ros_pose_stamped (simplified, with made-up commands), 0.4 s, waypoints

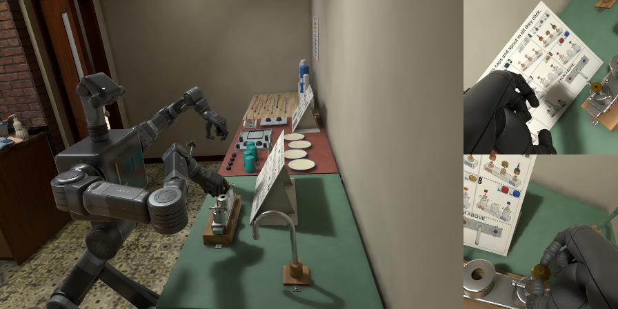R 381 55 181, 4 29 -96, 99 -15 0, 10, tips 17 29 107, 18 63 108, 6 45 62, -10 43 56, -22 41 51. L 339 339 292, 0 0 -100, -94 34 0, 19, tips 17 -23 107, 17 -71 108, 7 -43 74, -10 -40 66, -21 -39 60. Base. Camera 664 -969 747, -19 91 -36, 98 16 -11
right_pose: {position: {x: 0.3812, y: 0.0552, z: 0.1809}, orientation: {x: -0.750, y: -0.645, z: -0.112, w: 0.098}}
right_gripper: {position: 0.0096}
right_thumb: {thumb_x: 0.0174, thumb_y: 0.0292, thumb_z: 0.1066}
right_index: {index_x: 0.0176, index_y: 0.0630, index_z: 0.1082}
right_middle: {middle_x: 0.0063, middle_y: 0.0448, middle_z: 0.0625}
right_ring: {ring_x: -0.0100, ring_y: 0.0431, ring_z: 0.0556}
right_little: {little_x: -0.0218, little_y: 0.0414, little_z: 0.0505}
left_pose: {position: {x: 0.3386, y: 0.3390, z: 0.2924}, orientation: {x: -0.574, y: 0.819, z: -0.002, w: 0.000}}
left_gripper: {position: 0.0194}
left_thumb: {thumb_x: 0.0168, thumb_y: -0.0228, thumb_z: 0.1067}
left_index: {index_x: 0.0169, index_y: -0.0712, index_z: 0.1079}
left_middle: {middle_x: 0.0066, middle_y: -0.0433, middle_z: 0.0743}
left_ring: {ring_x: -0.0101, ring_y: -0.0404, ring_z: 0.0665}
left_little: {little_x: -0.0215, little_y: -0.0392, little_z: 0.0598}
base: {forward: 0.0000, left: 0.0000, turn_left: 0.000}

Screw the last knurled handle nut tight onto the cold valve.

right_pose: {position: {x: 0.3831, y: 0.0556, z: 0.1549}, orientation: {x: -0.750, y: -0.645, z: -0.112, w: 0.097}}
right_gripper: {position: 0.0000}
right_thumb: {thumb_x: 0.0174, thumb_y: 0.0352, thumb_z: 0.1032}
right_index: {index_x: 0.0189, index_y: 0.0543, index_z: 0.1037}
right_middle: {middle_x: 0.0063, middle_y: 0.0445, middle_z: 0.0633}
right_ring: {ring_x: -0.0103, ring_y: 0.0425, ring_z: 0.0557}
right_little: {little_x: -0.0212, little_y: 0.0409, little_z: 0.0509}
left_pose: {position: {x: 0.3378, y: 0.3395, z: 0.2932}, orientation: {x: -0.574, y: 0.819, z: -0.003, w: 0.002}}
left_gripper: {position: 0.0195}
left_thumb: {thumb_x: 0.0168, thumb_y: -0.0226, thumb_z: 0.1068}
left_index: {index_x: 0.0169, index_y: -0.0713, index_z: 0.1080}
left_middle: {middle_x: 0.0066, middle_y: -0.0432, middle_z: 0.0736}
left_ring: {ring_x: -0.0101, ring_y: -0.0406, ring_z: 0.0659}
left_little: {little_x: -0.0212, little_y: -0.0393, little_z: 0.0599}
base: {forward: -0.0001, left: -0.0002, turn_left: 0.001}
